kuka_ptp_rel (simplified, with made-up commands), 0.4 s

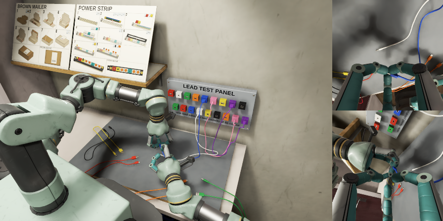R joints 53 33 -88 128 -12 -52 -80, 464 70 148, 64 76 -6, -13 3 -99, 21, tips 0 -19 133, 16 9 133, -16 10 133. L joints 102 27 -107 96 -111 93 -33, 520 126 113, 3 2 -100, 31 -95 -2, 2, tips 0 10 131, 6 -3 131, -9 -5 131. Torso joints 326. Base. Camera -53 -350 799, 66 50 -56, 57 -82 -6

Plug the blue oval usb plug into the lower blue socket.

R: PTP_REL {A1 -5.57, A2 -2.45, A3 6.71, A4 -7.97, A5 -7.66, A6 12.21, A7 8.47}
R: GRIP(21.5)
L: GRIP(0.0)
